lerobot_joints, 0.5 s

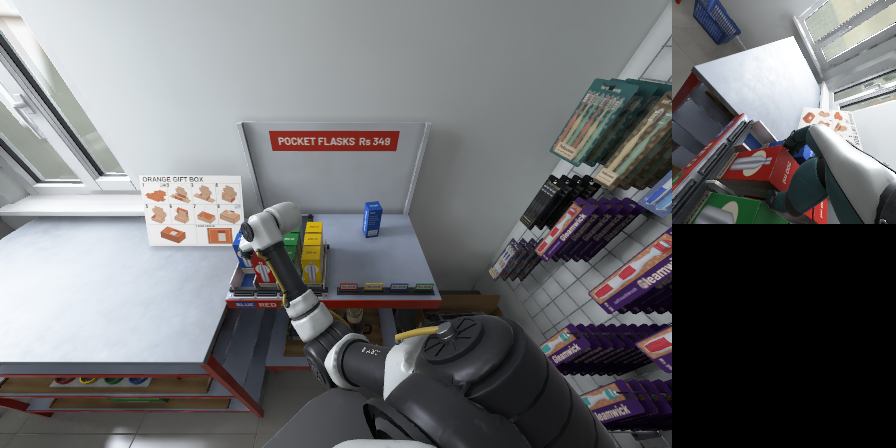R joints 29 -3 101 14 -91 -51, 566 -181 146, 26 -21 -94, 64 77 0, 51, tips 15 12 124, 23 78 125, 6 78 126, -10 43 55, -22 41 50. Torso joints 422. Base. Head -40 40. Camera 59 -58 674, 58 -49 -65, -64 -77 0
{"j1.pos": 28.8, "j2.pos": -2.7, "j3.pos": 101.4, "j4.pos": 14.2, "j5.pos": -91.5, "j6.pos": -50.8, "grip.pos": 53, "thumb_x.pos": 15.1, "thumb_y.pos": 11.7, "thumb_z.pos": 124.3, "index_x.pos": 23.4, "index_y.pos": 77.7, "index_z.pos": 125.4, "middle_x.pos": 6.1, "middle_y.pos": 77.7, "middle_z.pos": 125.6, "ring_x.pos": -10.2, "ring_y.pos": 42.9, "ring_z.pos": 55.4, "little_x.pos": -22.1, "little_y.pos": 41.5, "little_z.pos": 50.4, "t1.pos": 422.3, "forward.pos": 0.0, "left.pos": 0.0, "turn_left.pos": 0.0, "pan.pos": -40.0, "tilt.pos": 40.2}

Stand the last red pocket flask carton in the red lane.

{"j1.pos": 28.7, "j2.pos": -2.5, "j3.pos": 101.2, "j4.pos": 14.3, "j5.pos": -91.3, "j6.pos": -50.8, "grip.pos": 63, "thumb_x.pos": 14.9, "thumb_y.pos": 6.9, "thumb_z.pos": 124.3, "index_x.pos": 23.6, "index_y.pos": 82.4, "index_z.pos": 125.5, "middle_x.pos": 6.2, "middle_y.pos": 82.4, "middle_z.pos": 125.8, "ring_x.pos": -10.4, "ring_y.pos": 42.8, "ring_z.pos": 55.5, "little_x.pos": -21.6, "little_y.pos": 41.5, "little_z.pos": 50.9, "t1.pos": 422.3, "forward.pos": 0.1, "left.pos": 0.0, "turn_left.pos": 0.0, "pan.pos": -39.8, "tilt.pos": 40.1}
